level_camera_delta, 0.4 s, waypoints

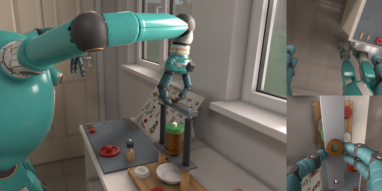R 102 216 735, -8 100 -6, -91 -10 -40, 26, tips 0 -20 145, 12 22 147, -12 22 146. L -374 234 1345, 0 100 0, 57 0 -82, 126, tips 0 75 145, 12 -74 147, -12 -74 147. Base. Camera 521, 0 27 96, 100 -1 0

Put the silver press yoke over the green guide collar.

R499507502502500496486t500528487i500476491m500477491 L500501500 B499500500
